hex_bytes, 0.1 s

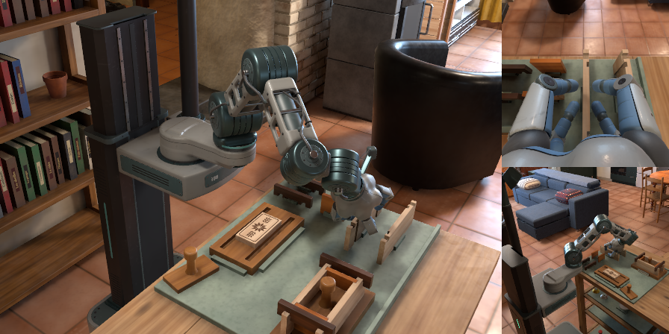R 284 729 1029, 38 74 55, 28 48 -83, 40, tips 0 -30 157, 30 0 157, 0 29 157, -30 0 157. Base. Camera 803, 1 51 86, 100 -2 0

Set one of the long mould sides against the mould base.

7FD806808800800800CF58008008008008008008008128047EE800804800800800
